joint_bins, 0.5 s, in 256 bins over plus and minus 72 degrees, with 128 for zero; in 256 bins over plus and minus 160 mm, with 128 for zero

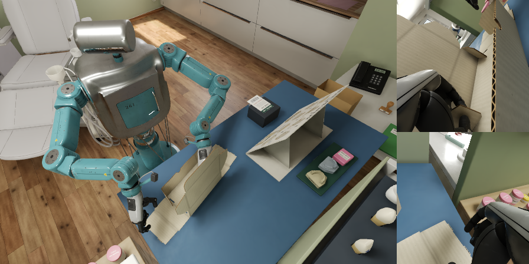R joints 87 32 -69 80 50 -88 100, 659 -208 80, 12 36 -93, 63 -75 -21, 39, tips 15 10 114, 15 84 115, 6 43 74. L joints 75 30 -76 94 26 -51 33, 640 69 24, 43 6 -90, -73 62 -31, 0, tips 13 -32 109, 20 -47 107, 7 -46 61. Torso joints 258. Base. Camera 1011 -197 898, -54 33 -77, 58 81 -6

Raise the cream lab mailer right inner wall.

121 121 134 105 131 133 140 102 128 128 128 128 128 128 128 128 128 128 128 128 128 128 128 128 0 128 128 128 128 128 128 128 128 128 128 128 128 128
